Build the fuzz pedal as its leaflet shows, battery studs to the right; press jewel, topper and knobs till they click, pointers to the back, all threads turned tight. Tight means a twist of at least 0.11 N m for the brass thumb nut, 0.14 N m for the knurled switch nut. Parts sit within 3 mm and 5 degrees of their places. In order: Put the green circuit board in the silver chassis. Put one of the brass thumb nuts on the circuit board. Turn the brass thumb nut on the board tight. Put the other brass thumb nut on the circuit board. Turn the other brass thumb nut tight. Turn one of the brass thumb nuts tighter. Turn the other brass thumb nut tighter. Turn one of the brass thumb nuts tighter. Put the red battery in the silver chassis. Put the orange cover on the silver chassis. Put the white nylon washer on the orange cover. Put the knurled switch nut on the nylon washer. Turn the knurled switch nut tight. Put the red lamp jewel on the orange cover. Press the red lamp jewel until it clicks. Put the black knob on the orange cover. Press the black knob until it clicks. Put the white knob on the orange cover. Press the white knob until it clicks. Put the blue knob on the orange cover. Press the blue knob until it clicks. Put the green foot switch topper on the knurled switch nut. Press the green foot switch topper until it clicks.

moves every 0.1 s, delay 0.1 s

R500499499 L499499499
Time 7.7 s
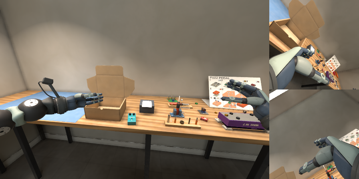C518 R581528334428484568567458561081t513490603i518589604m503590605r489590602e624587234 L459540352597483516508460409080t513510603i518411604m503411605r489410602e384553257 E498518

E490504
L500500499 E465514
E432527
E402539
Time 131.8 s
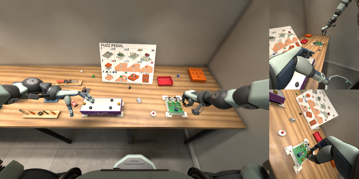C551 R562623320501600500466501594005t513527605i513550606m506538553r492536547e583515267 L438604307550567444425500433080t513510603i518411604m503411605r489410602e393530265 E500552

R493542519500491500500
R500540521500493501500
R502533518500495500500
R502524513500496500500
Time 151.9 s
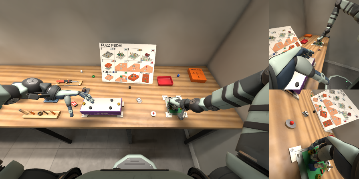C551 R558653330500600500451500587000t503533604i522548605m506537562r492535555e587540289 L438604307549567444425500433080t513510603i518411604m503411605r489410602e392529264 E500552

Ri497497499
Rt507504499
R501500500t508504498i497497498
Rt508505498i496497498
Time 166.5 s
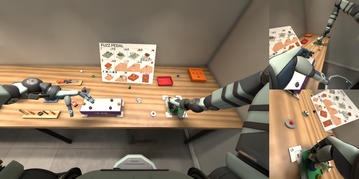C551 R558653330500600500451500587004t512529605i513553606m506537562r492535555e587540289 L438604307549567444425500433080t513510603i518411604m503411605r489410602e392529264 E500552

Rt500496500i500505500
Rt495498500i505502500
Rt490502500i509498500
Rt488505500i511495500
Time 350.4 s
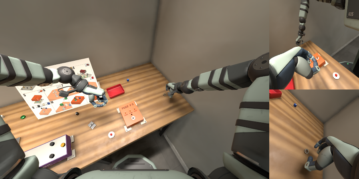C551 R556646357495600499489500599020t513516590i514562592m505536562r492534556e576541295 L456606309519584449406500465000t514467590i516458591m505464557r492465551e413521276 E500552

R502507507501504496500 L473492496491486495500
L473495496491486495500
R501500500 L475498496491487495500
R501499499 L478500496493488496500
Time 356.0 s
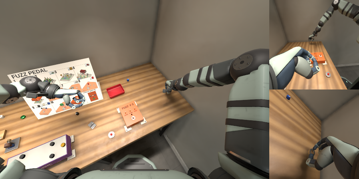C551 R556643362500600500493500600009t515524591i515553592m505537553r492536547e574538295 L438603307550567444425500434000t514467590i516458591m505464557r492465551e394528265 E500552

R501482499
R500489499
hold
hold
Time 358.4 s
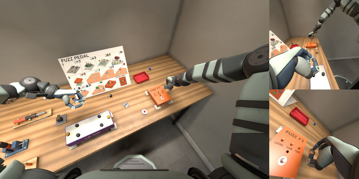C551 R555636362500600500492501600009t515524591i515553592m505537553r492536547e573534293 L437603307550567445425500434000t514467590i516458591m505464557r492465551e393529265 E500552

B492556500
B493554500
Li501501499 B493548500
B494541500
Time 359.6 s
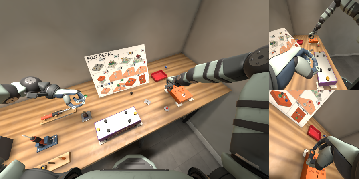C551 R556636362500600499492501600009t515524591i515553592m505537553r492536547e573535293 L437603307550567444425500434000t514467590i517457591m505464557r492465551e394528265 E500552

hold
hold
hold
hold
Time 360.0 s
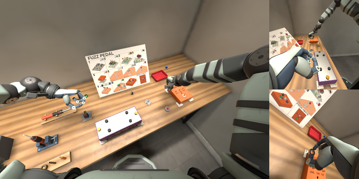C551 R556636362500600499492501600009t515524591i515553592m505537553r492536547e574535293 L438603307550567444425500434000t514467590i517457591m505464557r492465551e394528265 E500552

R509497497
R519496494
R530497491
R538498489
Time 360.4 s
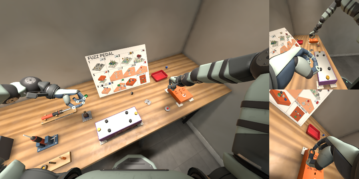C551 R564635360500600500493500600009t515524591i515553592m505537553r492536547e579534290 L438603307550567444425500434000t514467590i517457591m505464557r492465551e394528265 E500552

R543501488
R543506488500499500500
R537511490
R530515492
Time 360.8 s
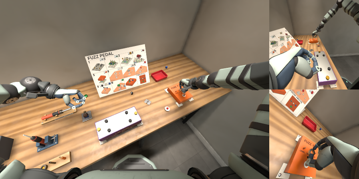C551 R581638355500600500492500600009t515524591i515553592m505537553r492536547e589536285 L438603307550567444425500434000t514467590i517457591m505464557r492465551e394528266 E500552

R521513494
R513509496
R506505497
hold
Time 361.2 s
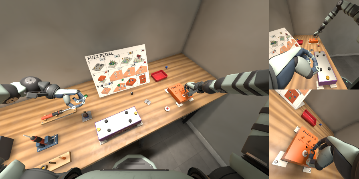C551 R588643354500600500492500600009t515524591i515553592m505537553r492536547e593539285 L438603307550567444425500434000t514467590i517457591m505464557r492465551e394528266 E500552

hold
hold
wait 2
R499499500
hold
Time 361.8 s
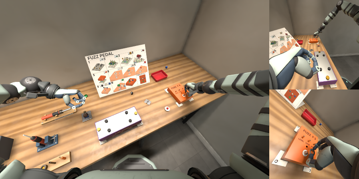C551 R587643354500600500492500600009t515524591i515553592m505537553r492536547e593539285 L438603307550567444425500434000t514467590i517457591m505464557r492465551e394528266 E500552

R500499499
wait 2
R500500499
R499502499501500500500
R498504500501500499500
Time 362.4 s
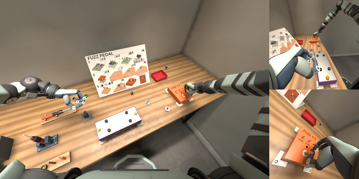C551 R587643354500600500492500600009t515524591i515553592m505537553r492536547e593540285 L438603307550567444425500434000t514467590i517457591m505464557r492465551e394528266 E500552

R498505500
R499505500
R500504499
R500504499
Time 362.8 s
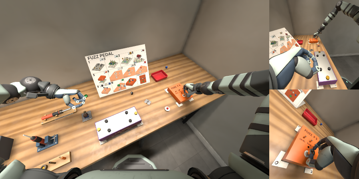C551 R587645354501600500492500600009t515524591i515553592m505537553r492536547e592541286 L438603307550567444425500434000t514467590i517457591m505464557r492465551e394528265 E500552

R500504498
R500504498
R500504499
R500504500
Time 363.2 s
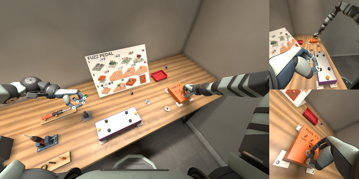C551 R587647354501600500492500600009t515524591i515553592m505537553r492536547e592543287 L438603307550567444425500434000t514467590i517457591m505464557r492465551e394528266 E500552

R500504499
R500504499
R500503499
R500499499
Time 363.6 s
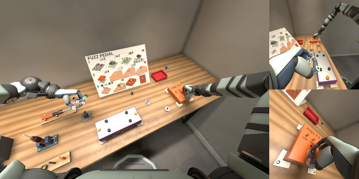C551 R587649355501600500492500600009t515524590i515553592m505537553r492536547e592544288 L438603307550567444425500434000t514467590i517457591m505464557r492465551e394528266 E500552

hold
hold
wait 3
Rt501503498i500496499
Rt500501500i500499500
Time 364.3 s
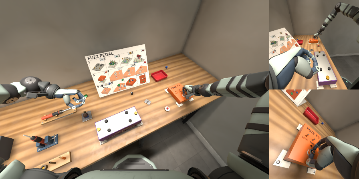C551 R587649354501600500492500600009t515524590i515553592m505537553r492536547e592544288 L438603307550567444425500434000t514467590i517457591m505464557r492465551e394528266 E500552

Rt500499500i500501500
hold
Rt500498500i500502500
Rt500497500i500504500m500499503r500499502
Ri499504500m500500505r500499504
Rt499499500m500500505r500499504
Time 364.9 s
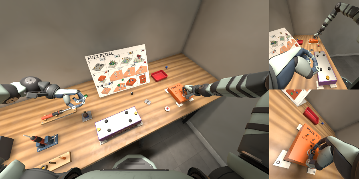C551 R587649354501600500492500600013t515521590i515556592m505537555r492535548e592544288 L438603307550567444425500434000t514467590i517457591m505464557r492465551e394528265 E500552

Rm500500505r500499505
R500501499m500500504r500499504
R500502498m500500503
R500501498500500501500m500500502r500500502
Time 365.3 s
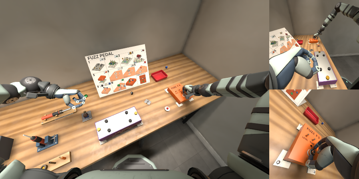C551 R587649354501600500492500600014t514521591i514558592m505537561r492534554e592544288 L438603307550567444425500434000t514467590i517457591m505464557r492465551e394528266 E500552

hold
hold
hold
Rt501504500i501496499
Rt501505500i501494500 Lt501497499i500503499
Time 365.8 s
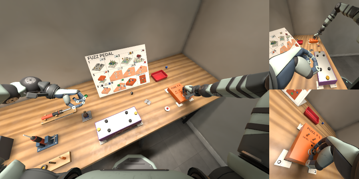C551 R587650354500600500492500600014t514521591i514558592m505537562r492534556e593544288 L438603307550567444425500434000t514467590i517457591m505464557r492465551e394528266 E500552

Lt501496499i500504499r500500499
Rt500501500i500499500 Lm500499499
Rt500500499i500498498r500500499
Rt500502498i500496497m500500497r500500497
R500500499
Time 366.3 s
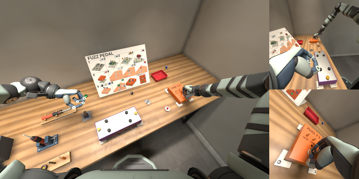C551 R587650354500600500492500600009t514524590i515554591m505537560r492534554e593544288 L438603307550567444425500434000t514466590i516458592m505463556r492465550e394528265 E500552

Rt501503499i501495499
Rm500500497r500500498
Rr500500498
Rt500503499m500500497r500500498
Rm500500497r500500498
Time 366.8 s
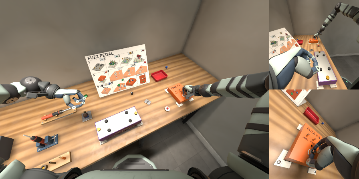C551 R587649354500600500492500600009t515524590i515554592m505537557r492534551e593544288 L438603307550567444425500434000t514466590i516458592m505463556r492465550e394528266 E500552

hold
hold
Rm500501499r500501499
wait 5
Rt500502499i500499499m500500501r500500501
Rt500498500i500504500m500500502r500500502
Rt499497500i501505500
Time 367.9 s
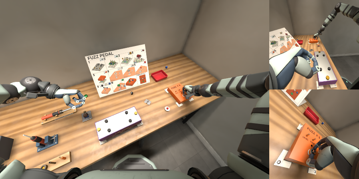C551 R586649354500600500492500600009t514524590i515554592m505538554r492535549e593544288 L438603307550567444425500434000t514466590i516458592m505463556r492465550e394528266 E500552

Rt495498500i505503500m500500502r500499502
Rt491500500i509499500m500500502
Rt489502500i510496500m500500502r500500502
Rt492503500i506495500
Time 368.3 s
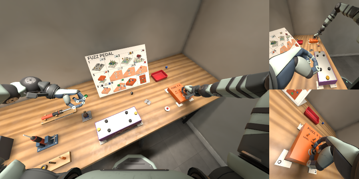C551 R586650354500600500492500600012t508522590i522557592m505538557r492534552e593544288 L438603307550567444425500434000t514466590i516458592m505463556r492465550e394528265 E500552

Rt498505500i502495500m500500501
Rt503507500i498493499m500500501r500500501
Rt505508499i496493498
Rt505505499m500500501
